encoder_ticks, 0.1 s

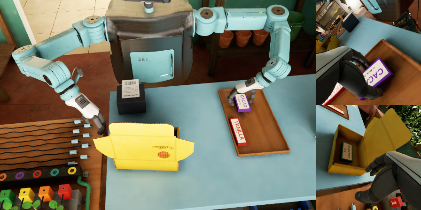R joints 98 58 -70 104 94 -70 -2, 538 -227 1012, 0 0 -100, 67 74 0, 57, tips 15 11 124, 21 83 126, 4 83 125. L joints 83 92 -81 112 124 -72 -81, 356 371 881, 0 0 -100, 4 100 0, 63, tips 15 -8 125, 21 -85 125, 4 -86 125. Torso joints 226. Base. Camera 1199 -13 1796, -68 2 -73, 7 100 -4
3164,2714,1256,3231,3117,1248,2020,57,15,11,124,21,83,126,4,83,125,2991,3099,1125,3327,3458,1231,1124,63,15,-8,125,21,-85,125,4,-86,125,226,0,0,2048

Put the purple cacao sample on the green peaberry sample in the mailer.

3163,2714,1256,3231,3117,1248,2020,57,15,12,124,21,83,126,4,82,125,2991,3099,1125,3328,3458,1231,1125,57,15,-11,125,21,-81,125,4,-82,125,226,0,0,2048
